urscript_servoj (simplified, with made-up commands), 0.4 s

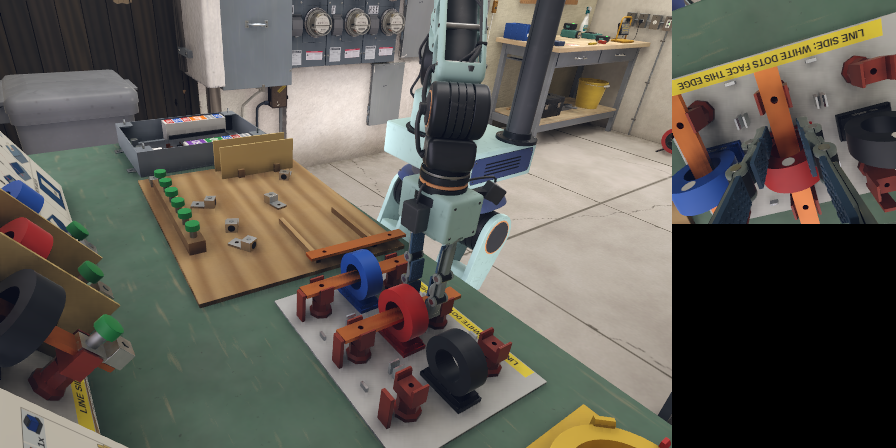R joints -38 38 9 101 -9 42 54, 389 356 71, 0 0 -100, 4 100 0, 34. Torso joints 412. Base. Camera 816 727 491, -50 -72 -48, -83 55 5
servoj([-0.6562, 0.6638, 0.1656, 1.7585, -0.1564, 0.7298, 0.9415])
rq_move(193)
set_torso([0.412])
set_base([0.000, 0.000, 0.0000])

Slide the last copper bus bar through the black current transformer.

servoj([-0.6524, 0.6352, 0.1703, 1.7560, -0.1495, 0.7603, 0.9361])
rq_move(187)
set_base([0.000, 0.000, 0.0001])
